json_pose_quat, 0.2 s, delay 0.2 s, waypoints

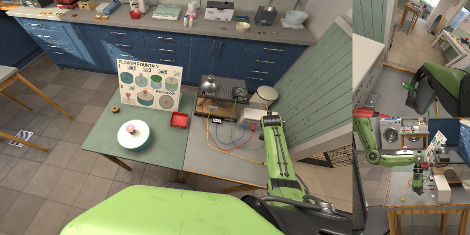R 447 -470 45, 15 9 -99, -39 -91 -14, 2, tips 17 34 106, 19 57 108, 7 45 63, -10 43 55. Base. Camera 119 6 743, 54 5 -84, 10 -100 0
{"arm": {"position": [0.447, -0.470, 0.045], "rotation": [0.058, -0.975, 0.205, -0.064], "gripper": 0.002, "thumb": [0.017, 0.034, 0.106], "index": [0.019, 0.057, 0.108], "middle": [0.007, 0.045, 0.063], "ring": [-0.010, 0.043, 0.055]}, "base": [0.000, 0.000, 0.000]}

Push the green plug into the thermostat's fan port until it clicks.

{"arm": {"position": [0.456, -0.465, 0.043], "rotation": [0.055, -0.994, 0.062, -0.067], "gripper": 0.001, "thumb": [0.018, 0.040, 0.103], "index": [0.020, 0.051, 0.104], "ring": [-0.010, 0.042, 0.056]}}
